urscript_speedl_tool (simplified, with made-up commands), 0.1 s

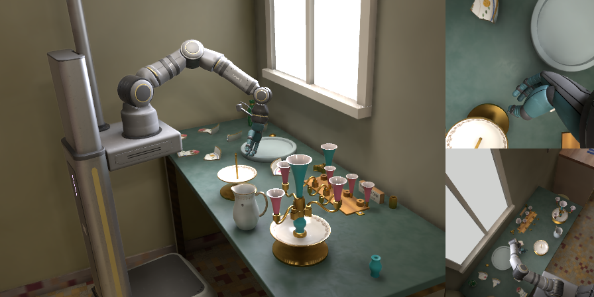R 47 666 1565, -43 58 -70, 22 81 54, 17, tips 13 24 104, 20 54 105, 5 54 105. Base. Camera 761, -3 38 92, 100 7 0

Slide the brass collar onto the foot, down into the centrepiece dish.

speedl(in_tool([0.084, 0.133, -0.187, -0.62, 0.64, 0.19]), a=5)
rq_move(200)
set_thumb([0.000, 0.000, 0.000])
set_index([0.000, 0.000, 0.000])
set_middle([0.000, 0.000, 0.000])
set_base([0.000, 0.000, 0.00])
